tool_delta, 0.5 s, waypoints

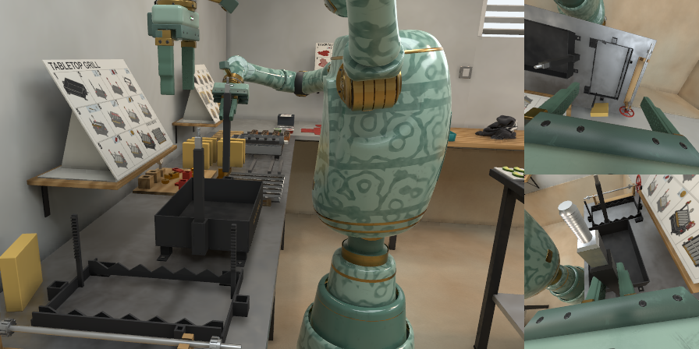R -104 176 1300, -9 64 -76, -100 -2 10, 20. L -139 50 735, 0 100 0, -10 0 -99, 110. Base. Camera 484, 1 27 96, 100 -3 0

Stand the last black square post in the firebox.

R497493509502502500480 L500501500500500500500 B500500501
